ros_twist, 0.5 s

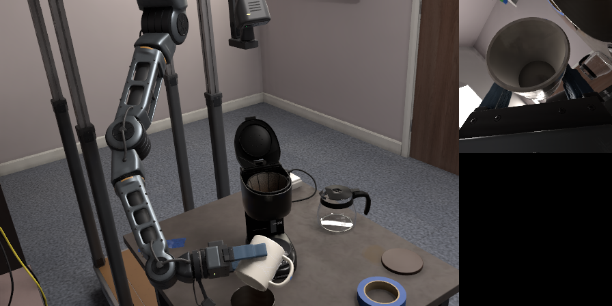R 901 -98 160, 39 92 -1, -57 24 -79, 80. Camera 1639 -557 819, -80 44 -41, 52 85 -9

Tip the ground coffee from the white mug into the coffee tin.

twist: {linear: {x: -0.037, y: 0.019, z: -0.029}, angular: {x: -0.54, y: -0.29, z: 0.40}}
gripper: {position: 0.070}
